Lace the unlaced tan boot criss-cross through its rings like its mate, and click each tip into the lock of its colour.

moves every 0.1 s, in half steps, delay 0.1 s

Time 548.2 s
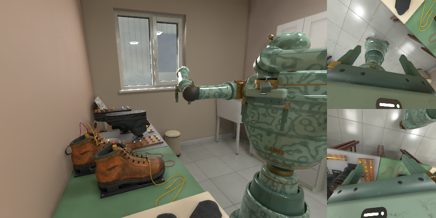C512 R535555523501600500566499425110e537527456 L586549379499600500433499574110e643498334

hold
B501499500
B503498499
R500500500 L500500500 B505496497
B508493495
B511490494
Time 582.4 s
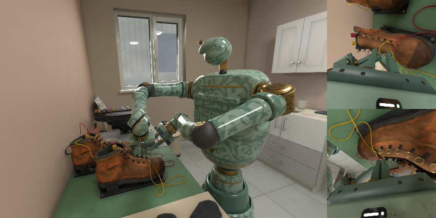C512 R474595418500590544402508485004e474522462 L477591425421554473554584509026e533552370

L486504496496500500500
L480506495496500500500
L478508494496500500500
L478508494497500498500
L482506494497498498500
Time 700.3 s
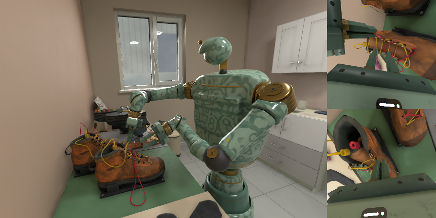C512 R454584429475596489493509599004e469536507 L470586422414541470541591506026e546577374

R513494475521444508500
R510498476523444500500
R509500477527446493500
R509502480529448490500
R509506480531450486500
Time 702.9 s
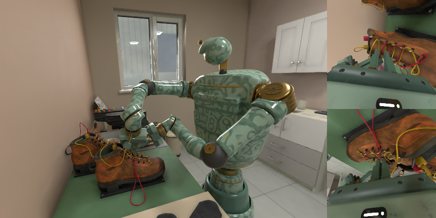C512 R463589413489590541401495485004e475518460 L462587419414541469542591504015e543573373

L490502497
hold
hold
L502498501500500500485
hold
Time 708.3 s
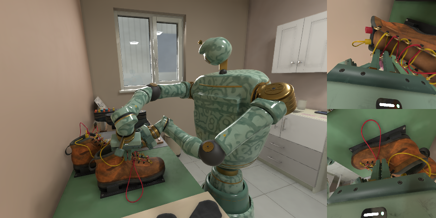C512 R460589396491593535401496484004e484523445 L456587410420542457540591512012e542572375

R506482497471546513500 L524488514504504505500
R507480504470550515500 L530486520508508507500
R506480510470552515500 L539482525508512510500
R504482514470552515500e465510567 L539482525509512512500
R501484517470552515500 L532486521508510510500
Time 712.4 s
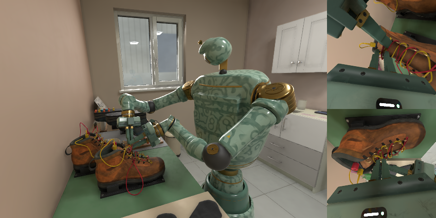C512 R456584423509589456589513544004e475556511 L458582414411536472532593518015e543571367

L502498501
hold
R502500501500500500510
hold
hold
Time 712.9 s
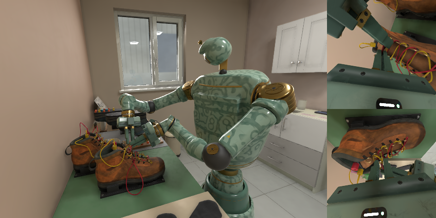C512 R456584423509589456589513544014e475556511 L458582414411536472532593518004e543571367

hold
R501498503
R497492512501502498500
R493488524501504498500 L500498500
R489490535501512494500 L495488501498508499500
R486494540503520490500 L487478502497516498500
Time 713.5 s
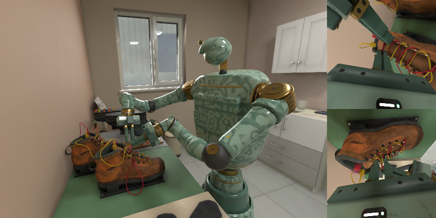C512 R454582427509589456591510541014e475555514 L458582414411536473533593517004e543570367

R479492532503520490500 L478472498497520498500
R471488518502514492514 L466472494497518498500
R468484507502508497500 L457482491498512499500
R473484498 L456496488
R481486496 L475516495
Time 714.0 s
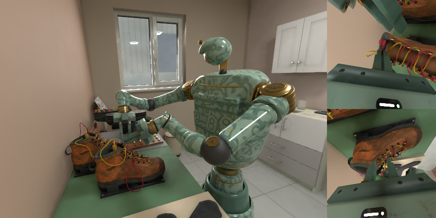C512 R448580432509590457595505530028e475553516 L449577412409537483536593511004e540562362

R488490497 L497532501
R494494499 L511532504
L513520505e504506498
L510508503e502500497
hold
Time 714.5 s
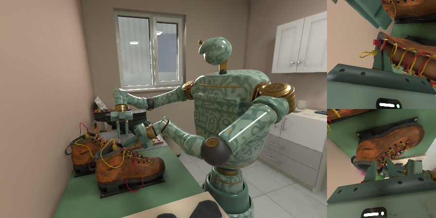C512 R446578431509590457595505530028e473551514 L449583413408537484535593511004e540563362

hold
hold
hold
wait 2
R502506497500500500486 L498500508
R501514494 L495500516
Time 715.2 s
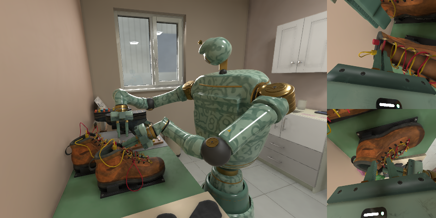C512 R446578431509590457595505530028e474551514 L449583413409537484536593511004e540563362

R502520492500498500500 L492500521
R502520492 L493498524
R502518492 L494498522
R502516492 L495498520
R500508496500498500500 L497500512
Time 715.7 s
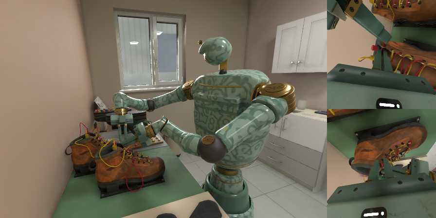C512 R446583429510590457595505531014e474554512 L447583418409537483536593511004e538563368

R501502498
hold
R502500501500500500486
hold
L500498500
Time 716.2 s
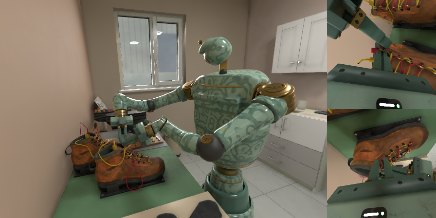C512 R446584428510590457595504532008e474554512 L447583419409537484536593511004e538563369

hold
hold
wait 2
L501498498500500500510
L501498498500500500508
L502500501
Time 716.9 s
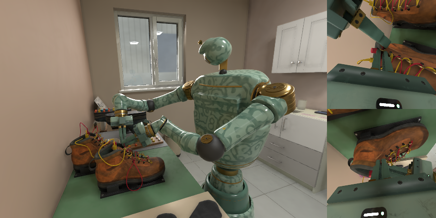C512 R446584428510590457595504532004e474554512 L447583419409537484536593511014e538563369

hold
R499496506501498503500
R492496518503494506500
R486496531505490512500 L506496501
R481496540507488516500 L517492503
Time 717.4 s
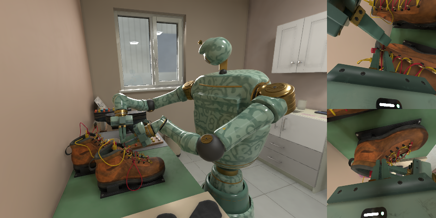C512 R445584430509590458594506534004e474553513 L447583419409537484536593511012e538563369

R480488542511484521500 L526490504
R482478538514480524500 L529488506
R485462533518474529500 L527488505
R484442530520470537500 L526488504
R487420522522466541500 L523490504
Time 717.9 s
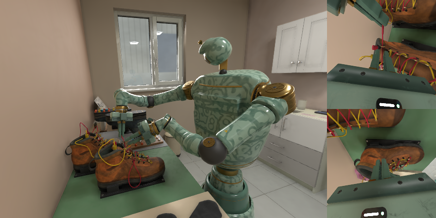C512 R440578440495595470582521553004e473544519 L453581420409537484536593511012e540566367

R488402516524464542500 L523490504e503502495
R488392512524464542500 L519490504496502500500
R487390511523464544500 L511492504485504498500
R486390512523464544500 L507492504474508494500
R487394513523464544500 L505490503466512491500
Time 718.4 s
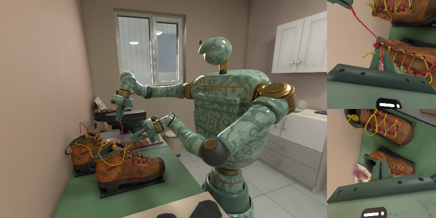C512 R437554443466592483549533581004e471526518 L457579421409537483537593504012e540565366

R486394512523462544500 L508488502455514490500
R486394512523462544500e513436517 L510484503444518488500
R486394515521464543500e516440521 L510482503435522485500
R486390515520464544500 L511482502431522483500
R486386515521464543500 L512482503431522483500e478450506
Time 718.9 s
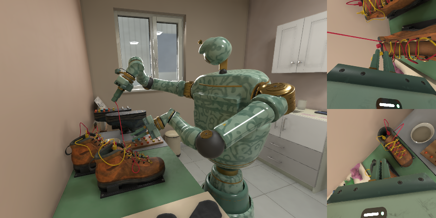C512 R433529446438577484507526596004e474511522 L459575421410539479544578455012e535555366

R486380515522466541500 L511480504433522484500e480446507
R489382514519470539500 L511480504433522484500
R491388515515474534500 L510482503433522484500
R495408513511480525500 L510484503439520485500
R496428511508488518500 L509486501450516487500
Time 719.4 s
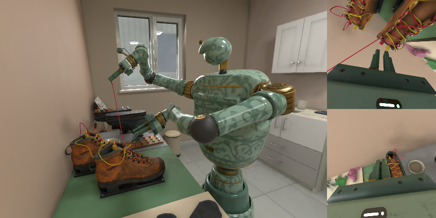C512 R430504449423560476476508597004e477504525 L461570422412539474540534415012e531545368

R498450508504494514500 L508488502461512491500
R500466507 L508490502469510493500
L505494503480506495500
R502486504500500504500
L502498501
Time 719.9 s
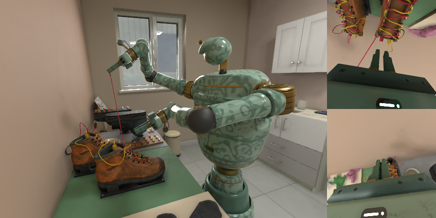C512 R429496450421555473470502595004e478502526 L463568422412537470532500405012e529538370

hold
hold
hold
hold
R502502497505496499500 L502498501490504497514
R502516492512488495500 L502498501481508493500
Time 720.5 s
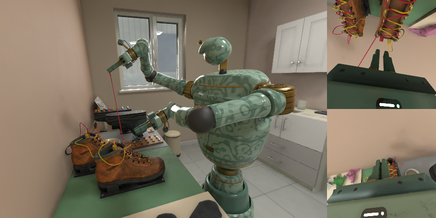C512 R429496450421555473469501595004e478502526 L462568422412537470531497405018e529538370

R503538483522480490500 L502500501470512492500
R504560477531472486500 L500502500462516489500
R504574470539466481500 L499500497452522483500
R503582467543462479500 L501500498442526480500
R503584467544460477500 L500500500438526479500e495450516
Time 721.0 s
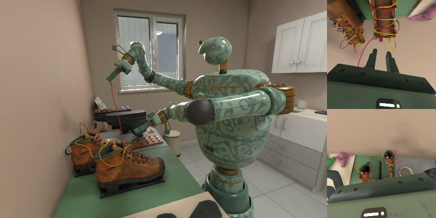C512 R429509444434570473447483583004e477503523 L462568422412537470516464408026e528532370

R505584468544460477500 L499500502436526478500
R508582467544460477500 L500498500436528478500
R509582466544460480500 L501500498436528478500
R514580464544460480500 L499500497436528478500
R519580465544460480500 L498500499438526479500
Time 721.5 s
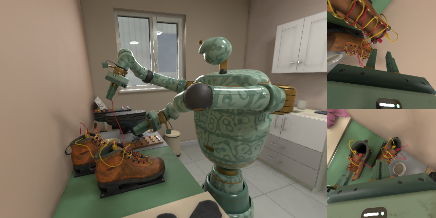C512 R431534434461591488415469543004e472503508 L462568422412537470482416449026e528518375

R526578464544462480500 L500498500447524483500e501478510
R531576463544462480500 L502498501457518486500e500502496
R541574459545460478500 L501498498467514490500
R548572459545460478500 L500500500476510493500
R552570459543460479500 L496500500486506496500
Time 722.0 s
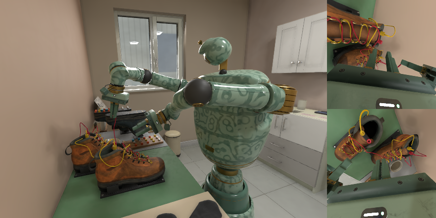C512 R439552425478597513403477502004e471502490 L461568422412537470466407485026e528517376

R554570460540462480500 L490504497
R552572459535468484500 L483506493
R548570461526476487500 L479508492
R535556472514486492500 L481508493
R524538484 L486506496
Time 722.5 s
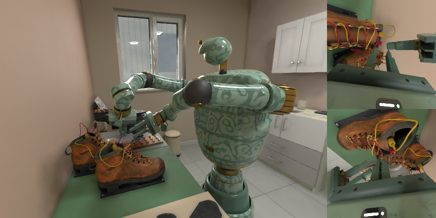C512 R453573414485591538405497469004e475509463 L457570420412537470465407489026e528517376

R511518493
R505504499499500502500 L499500502
hold
L502498501
R500498500
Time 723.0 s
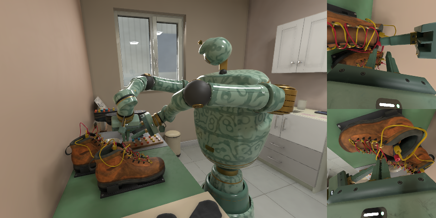C512 R454575413485592537405497469004e475510463 L456571420412537470465407489026e528518376

hold
hold
hold
hold
hold
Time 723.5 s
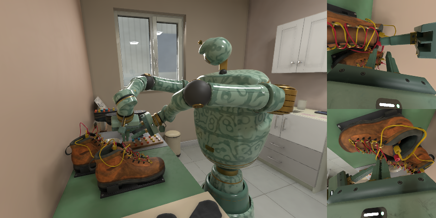C512 R454575413485592537405497469004e476510462 L456571420412537470465407489026e528518376

hold
hold
hold
hold
hold
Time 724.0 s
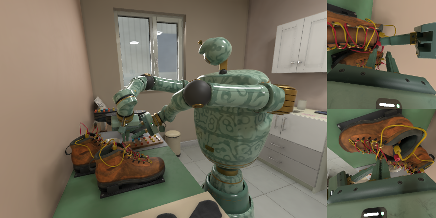C512 R454575413485592537405497469004e476510462 L456571420412537470465407489026e528518376

hold
hold
L500500500500500500489
L492502498
L486504496
L480504495501500498500e499512497
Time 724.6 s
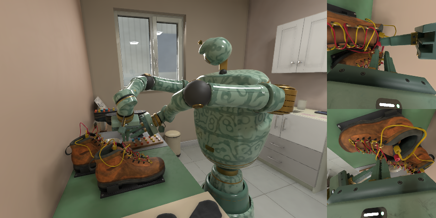C512 R454575413485592537405497469004e476510463 L455571420412537470465407489015e528518376

L475506495499502497500e500522493
L476506493e499524495
L482504494e499522495
L490502497500500500500
L498500499500500500485
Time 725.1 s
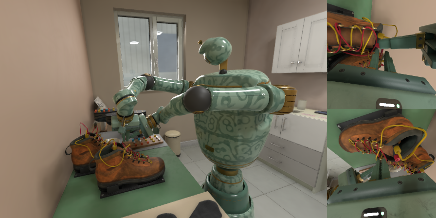C512 R454575413485592537405497469004e476510462 L449573418412538470463408490015e527523375

hold
L502498501
hold
R500500500500500500510
hold
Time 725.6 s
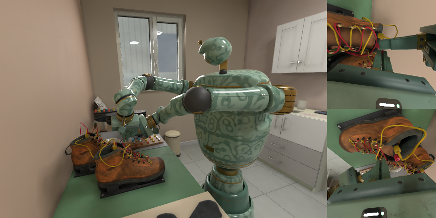C512 R454575413485592537405497469004e475510463 L449573418412538470463408489004e527523375

hold
hold
R503496499
R506488490
R509478477 L502498501502500501500
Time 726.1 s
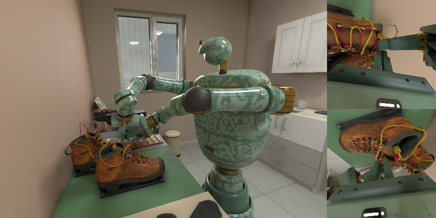C512 R454574413485592537405497469014e476510462 L449573418412538470463408490004e527523375

R516462465502500501500 L500498500509498505500
R521448457502500501536 L501498498520496509500
R526440452502500501500 L499496497529494515500
R526440455502500501500 L499494497533492519500
R520452466 L499494497541490524500
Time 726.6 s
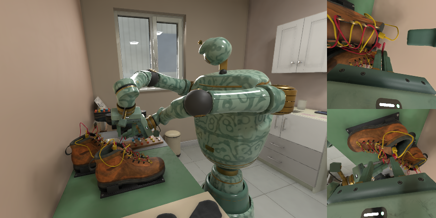C512 R460562402485591539405497469050e484503451 L449572417410534473474408471004e528526372

R514466476 L498492499549488527500
R508482486 L497492498553488529500
L498492496553488529500
L498492496553488532500
L498492496553488532500
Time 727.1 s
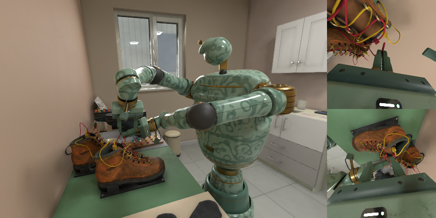C512 R461557398485591539405497469050e488501447 L448571417405522476501428430004e530538367

L498492496554488530500
L498492496553488529500
L498492496552488531500
L498492496552488531500e510542511
L499494497546490525500
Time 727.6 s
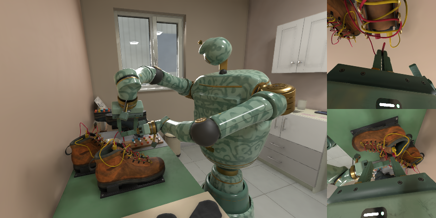C512 R461557398485591539405497469050e488501447 L447569415404509474522467408004e532548367

L499494497539492521500
L499496497531494518500
L498496499524494514500
L500498500512496507500
hold
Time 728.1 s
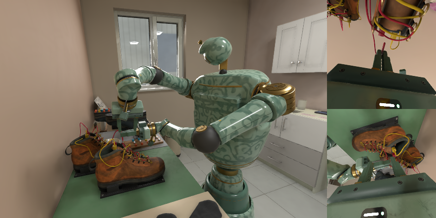C512 R461557398485591539405497469050e488501447 L447568415405501469531500405004e534556370

R502498501
hold
hold
hold
L487496499
L473496498
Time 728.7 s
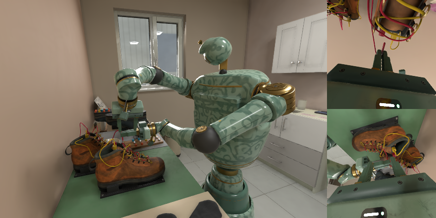C512 R461557398485591539405497469050e488501447 L447568415405501469531500405004e534557370

L462496498
L459498499
L469502498
L484510500
L495514501
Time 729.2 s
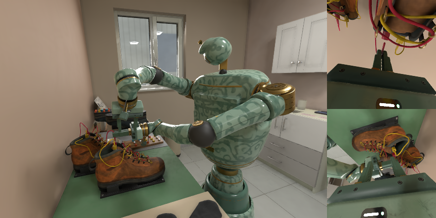C512 R461557398485591539405497469050e488501447 L438568414405501468532500405004e532553374

L499516502
L502516501
L502516501
L502516501
L502520501
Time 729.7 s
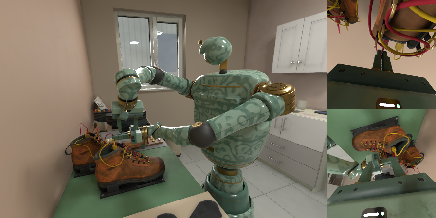C512 R461557398485591539405497469050e488501447 L437572414405500469531500405004e532555376

L502520501
L502522501
L500524500502500497500
hold
L500524500
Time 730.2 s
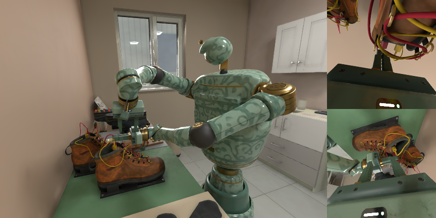C512 R462557398484591539405497469050e488501447 L437573414405497468532500405004e533556377

hold
L500522500
L500518500
L500512500
L499506502e498490496
L501500503
hold
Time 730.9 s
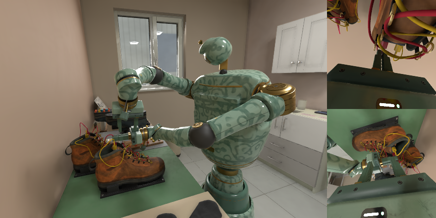C512 R461557398485591539405497469050e488501447 L437573414405499468532500405004e532555377

R501496503 L501500503501500498510
R503488506
R504476514
R507462520
R511452525 L504498500
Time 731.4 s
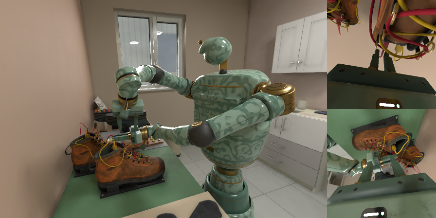C512 R462555400485591539405497469050e488499448 L437573415405501468532500405014e532554377

R511448528 L516496505
R511446528 L530492508
R510446529e501466526 L544488512
R511448528e502470524 L555482516500500500540
R509458524 L567470516500500500540
